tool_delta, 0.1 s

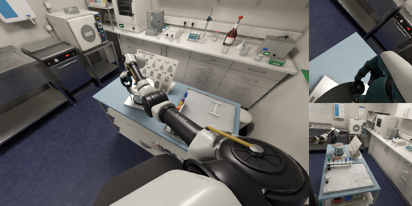R -200 504 590, 0 100 0, -96 0 27, 12, tips 8 27 125, 20 63 126, 7 45 70, -10 42 62, -22 41 56. Base. Head -25 50. Camera 688, 0 77 64, 100 0 0

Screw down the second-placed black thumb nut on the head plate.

R500500500500500500488t511510497i496491497m500500500r500500499l500500500 B500500500 E501500
